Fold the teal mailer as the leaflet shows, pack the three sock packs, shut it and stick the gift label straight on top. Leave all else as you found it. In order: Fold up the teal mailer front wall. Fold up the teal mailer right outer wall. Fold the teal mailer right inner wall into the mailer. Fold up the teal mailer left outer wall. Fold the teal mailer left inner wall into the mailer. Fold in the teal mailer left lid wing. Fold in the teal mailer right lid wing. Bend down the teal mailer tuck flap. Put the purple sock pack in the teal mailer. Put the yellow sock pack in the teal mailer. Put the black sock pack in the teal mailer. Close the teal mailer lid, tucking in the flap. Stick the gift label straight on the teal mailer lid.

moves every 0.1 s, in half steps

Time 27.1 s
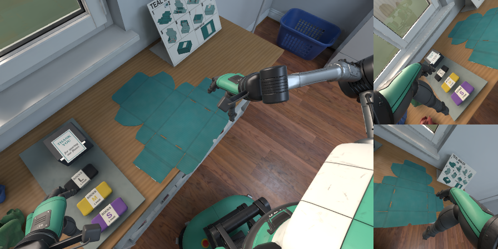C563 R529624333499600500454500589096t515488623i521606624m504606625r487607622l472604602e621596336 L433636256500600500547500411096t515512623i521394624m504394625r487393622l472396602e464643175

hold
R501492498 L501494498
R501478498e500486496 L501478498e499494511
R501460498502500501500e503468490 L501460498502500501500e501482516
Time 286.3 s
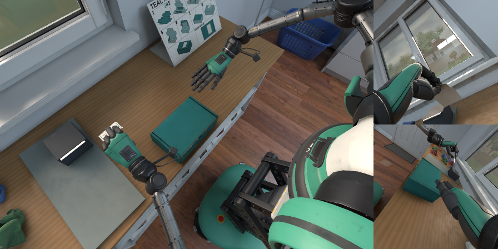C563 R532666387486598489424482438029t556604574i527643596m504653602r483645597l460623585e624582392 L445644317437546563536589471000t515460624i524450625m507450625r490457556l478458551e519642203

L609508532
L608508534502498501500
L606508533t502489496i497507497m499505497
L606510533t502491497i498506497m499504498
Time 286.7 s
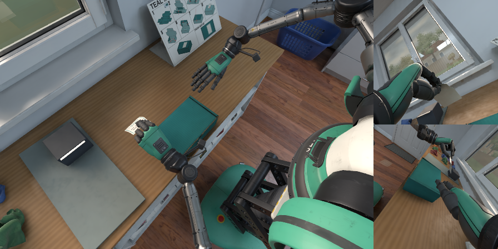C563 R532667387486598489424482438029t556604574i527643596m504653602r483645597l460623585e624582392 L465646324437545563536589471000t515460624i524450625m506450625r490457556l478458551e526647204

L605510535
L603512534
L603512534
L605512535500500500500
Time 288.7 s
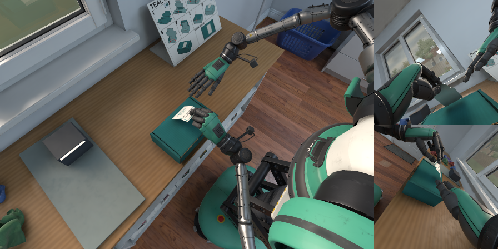C563 R529669381485598488424481438029t556604574i527643596m504653602r483645597l460623585e623584392 L510653340433542561531591472000t515460624i524450625m506449625r490457556l478458551e547657218

R488508474496500503500 L500504500
R486508473 L500504500
R484510473498500504500 L503506499
R483512470498502504500 L504510497
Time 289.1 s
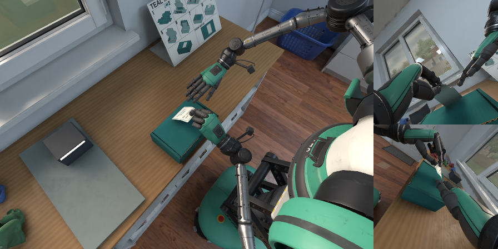C563 R526671375484598486424479438029t556604574i527643596m504653602r483645597l460623585e621586392 L510655340433542561531591472000t515460624i524450625m506449625r490457556l478458551e547657218

R483512465 L504516495
R481512465498500504500 L508520493
R482514463 L512524488
R481514465498500504500 L515528487
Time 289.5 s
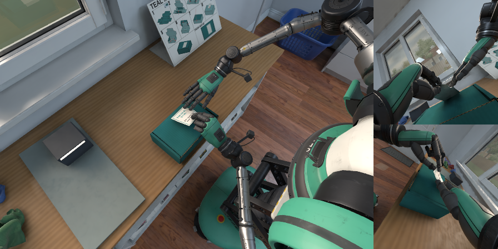C563 R522674368482597485425477439029t556604574i527643596m504653602r483645597l460623585e618588391 L512658339433542561531591472000t515460624i524450625m506449625r490457556l478458551e548657217

R483510465 L518530486
R484510468496500503500 L519532484
R487508476 L515526487
R493506488 L508514493
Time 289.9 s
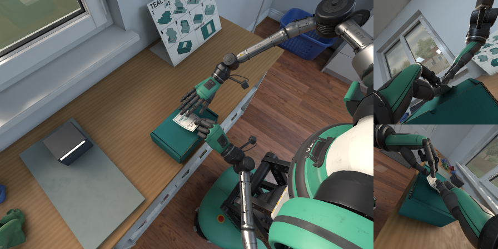C563 R519676362481597483425475439029t556604574i527643596m504653602r483645597l460623585e615590391 L515665335433542561531591472000t515460624i524450625m506449625r490457556l478458551e548657214

hold
hold
hold
hold
R501516498
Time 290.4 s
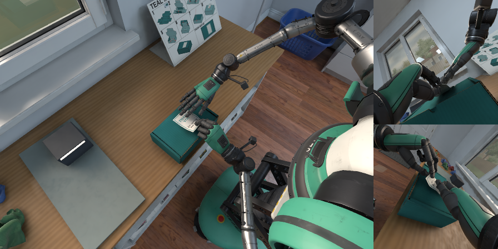C563 R519676361480597484425474439029t556604574i527643596m504653602r483645597l460623585e614591391 L515665335433542561531591472000t515460624i524450625m506449625r490457556l478458551e548656214

R500532496 Li497507497
R500542496
R500542496
R499542497
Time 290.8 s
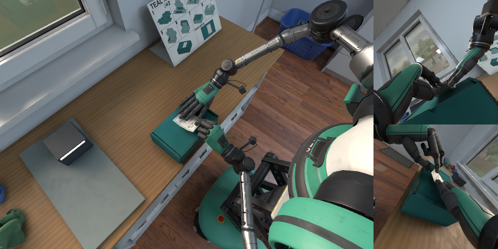C563 R518682361480597483425474439030t556604574i527644596m504655600r483646597l460623585e613596390 L515665335433542561531591472000t515460624i523450625m506449625r490457556l478458551e548656214

R502546496i500500501r499500500 L500498500t502490496
R502542496t497501501i500499502m500496505 Lt502488496i498508497m500506497
Rt499500500m499496506 Lt503487495i498509497
Ri501496506r500495507 Lt503486494i498509496m500507496
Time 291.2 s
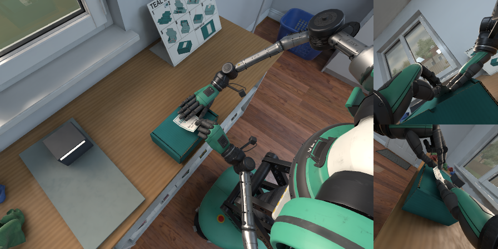C563 R518686361475595481427468440036t556604574i526649589m505660593r482651590l460625582e615601389 L516665335433542561531591472000t515460624i523450625m507450625r490457556l478458551e548656214

Ri501495508m499494508r500494508 Lt503485494i498510496
Ri501492510m499491512r500492509l500497504 Lt502489496i498507497m499505497
Rt501499501i501489513m499490513r500492510 Lt501496499i499502499m499502499
Rt500500501i501489513m499490512r499491510l500496505 Lt500501500i500499500m500499500
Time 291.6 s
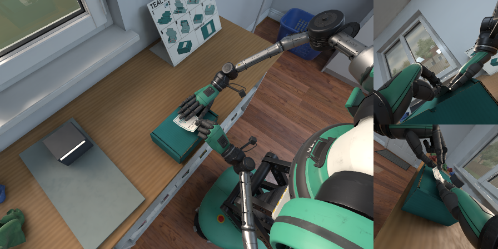C563 R518686360474595481427467440035t556604574i526648591m505659595r482649592l460624583e615602389 L515665335433542561531591472000t515461624i524450625m507450625r490457556l478458551e548657214

Ri501489512m499489512r499491509l501496505 Lt500501500i500498500m500498500
Rt501500500i501489512m498489512r500490510 Lt500502500i500498500m500497500
Rt499501499i502488512m498488513r500492509 Li499497500m500497500
Ri502490509r500491510 Lt500504499i500492500m500493500r500501501l500501501
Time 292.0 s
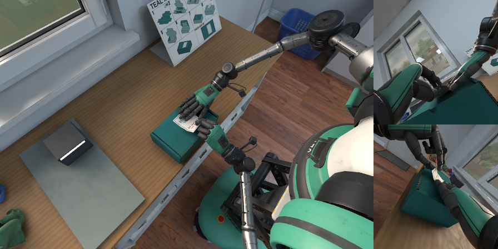C563 R517685360473594480427467440033t557603575i526645595m505656599r482646595l460622586e615602389 L516665335433542561531591472002t515465624i524448625m507447625r490457556l478458551e548657214

Ri502487512m499488513r500491510 Lt500507499i500490500m500491500r500501502l501503503
Rt498501500i502490508m499487513 Lt500508500r500502506l500501504
Ri502490509m498486514l501499501 Lt500507500r500501504l501501503
Rt497501500m498485514 Lr501502504l501500506
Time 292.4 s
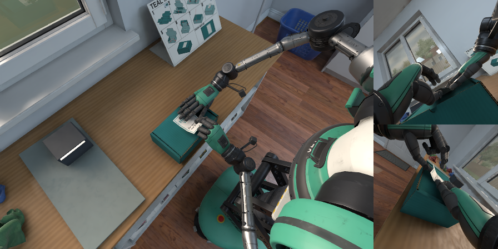C563 R517685360473594480427467440032t557604574i526645595m505656599r482646596l460622586e615602389 L516665335433542561531591472018t515472624i524439625m507439625r490459560l478460554e548657214

Ri502490510r500490510 L504500497r501502503
L507500495r500501503
Rt497501501i502490511r500490511l500499500 L508498493t500498500l500500502
Rr500490511 L511498492500500500500t500496500r500500502
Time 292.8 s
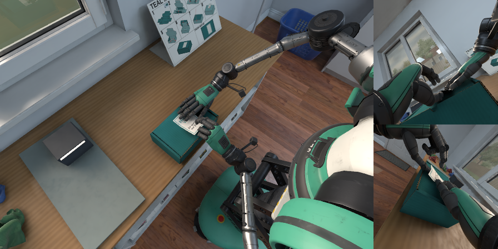C563 R517685360473594480427467440031t557604574i527644595m505655599r482646596l460622586e615602389 L516665335433541561531591472024t515477624i524438625m507438625r490461564l479461559e549656214

Rt496501501i502489511m498483517 L511498492r500500502
Ri502489511r500489511l501500500 L511498492t500495499
Rm498485515r501489511l500501500 Lt500495499r500499501
Rt496501501i501489511m498483516r501489511 L507496495t500495499
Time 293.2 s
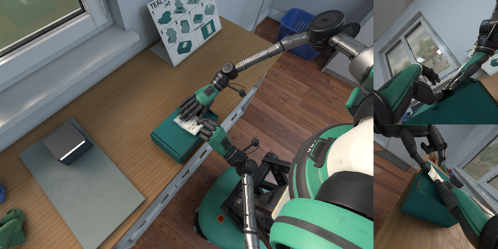C563 R517685360473594480428466440031t557604574i527644595m505655600r481645597l461622586e616602389 L518665333433541561530591472021t515474625i524438625m507438625r490461566l479461560e549656213

Rm497483516 L507496495t500495499
R506536501509500482500m497483517 L507498495
Ri501489512r502489511
Rm497482517l500500499
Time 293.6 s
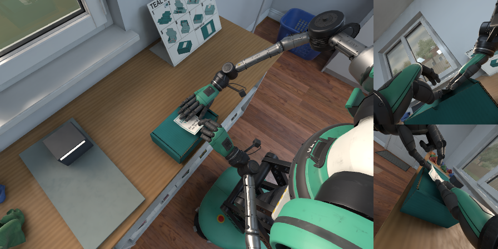C563 R517685360472594480428466440031t557604575i527644596m505655601r481645597l460622586e616602389 L519664332433541562530591472017t515470624i524438625m507438625r490460566l479461560e550656212

Ri501489512m497483516
Rt497500500
Ri501490510m497483516r503489511
Rt496501500
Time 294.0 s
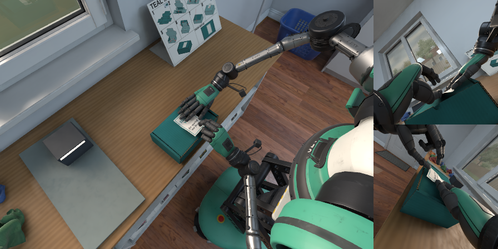C563 R517685360472594480428466440031t556603575i527644597m505654601r481645598l460622585e616602389 L519664332433541561531591472016t515470624i524438625m507438625r490460566l479461560e550656212

Rt498500500m496483516 L496502505
Rt499500500i500490510r503489510 L493504505
Rm496483515 L493504505
Rt501500500
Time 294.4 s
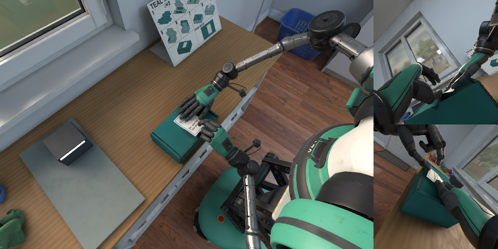C563 R517685360472594480428466440031t555603575i527644597m505654601r482644598l460622585e616602389 L519665332433541561531591472016t515470624i524438625m507438625r490460566l479461560e549656212

Rt495502500
Rt500501499m496482516r504490510
Rt499501499i500490509
Rt498501499
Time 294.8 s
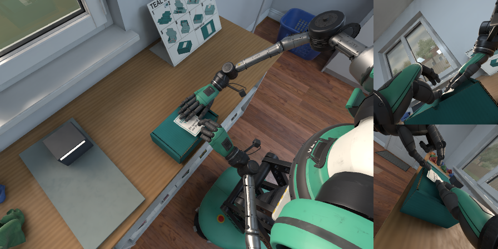C563 R517685360472594480428466439031t556603574i527644597m505654601r482645598l460622585e616602389 L519665333433541561531591472016t515470624i524438625m507438625r490460566l479461560e550656212

Ri500489510 L497500501
Rt499501500m496481517 L508494488e495496487
R506536501 L518488471t500503500i500496500m500496500
R506530501t498501500 L508488455t500506500i500492500m500493500
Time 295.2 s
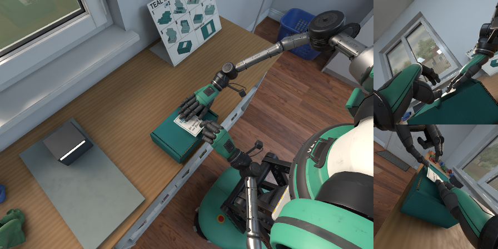C563 R517685360472594480428466440030t556604574i527643597m505654601r482644598l460622585e616602389 L521663329433541561531591472017t515470624i524438625m507437625r490460566l479461560e549655209

R507522499507502481500t495502500r504490510 L485490444
R507510499i499489510 L466494442
R508498502508502484500i500489510m496482516r505491509 L461496446
R510488503506502487500i500490509r504493507 L474498466
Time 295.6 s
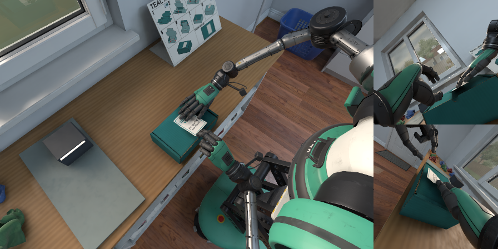C563 R518682359475595481426469440024t552605575i526639601m504650606r483641602l460622585e615599390 L516661318433542562531591472029t515475624i524430625m507431625r490460566l479461560e545649198

R513484502501502494500t498501500i500493506m496485512r503494506
R511490501m496489508r501499501 L500500500
R504496500i501499501r499503497
Rt501500499i501502499m499498502r497508492
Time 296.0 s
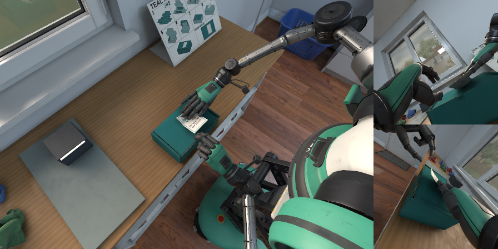C563 R519679360476595481426469441016t550606575i526632607m501641613r486637606l460622585e617596391 L515661316433541561531591472030t515475624i524430625m507431625r490460566l479461560e544648196

Rt502500499i501507494m500500501
Ri500508492m501502499r498506494
Rt503499499i500508492
Rt503499499m502502498
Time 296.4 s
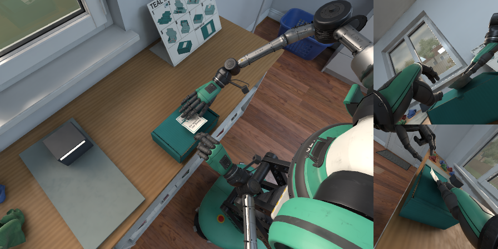C563 R519680360477595481425470441022t552605574i527640599m502644611r483645598l460622585e617595391 L515661316433541561531591472030t515475624i524430625m507431625r490460566l479461560e544648196

Rt503499500m502503497r499500499 L504500497
R500500500t504499500i500501499m502503497r499501499
Rt503499500m501505495r500500499
Rt503499500m501506494
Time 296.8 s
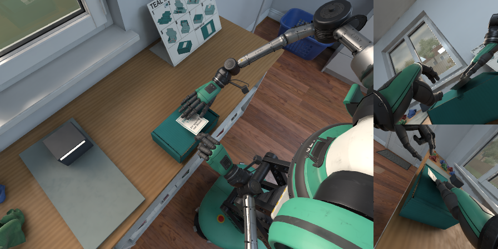C563 R519680360477596481425471441026t556604574i527643597m504648608r482646597l460622585e616595391 L515661316433541561531591472030t515475624i524430625m507431625r490460566l479461560e544648196

Rm500505494r500499501
Rt501499500
Rt499500500
hold
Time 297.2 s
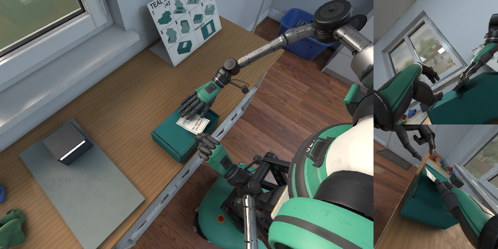C563 R519680360477596482425471441030t558603574i527643597m504653602r482645597l460622585e616595391 L515661316433541561531591472030t515475624i524430625m507431625r490460566l479461560e544648196

Rm500501500
hold
hold
R500498500498500504500 L509502504498500499500
